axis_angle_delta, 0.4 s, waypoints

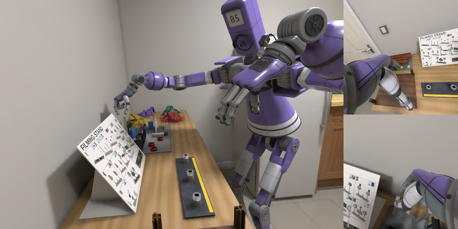R 692 -347 1047, 15 37 -92, 92 -38 0, 14, tips 15 26 124, 15 67 126, 6 44 75, -10 40 66. L 528 373 1161, 0 -26 -97, -100 0 0, 96, tips 15 12 123, 21 -106 124, 4 -106 125, -13 -107 122. Base. Camera 871 710 1283, -41 -88 -25, -90 44 -6

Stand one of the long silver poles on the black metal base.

right position: 1.7 -0.7 -3.0; rotation: 0.61 -0.27 -0.75 2.5; gripper: 1.5; thumb: 0.0 0.0 0.0; index: -0.1 0.1 0.0; middle: 0.0 0.0 0.0; ring: 0.0 0.0 -0.1
left position: 0.0 0.0 0.0
base: 0.0 0.0 0.0
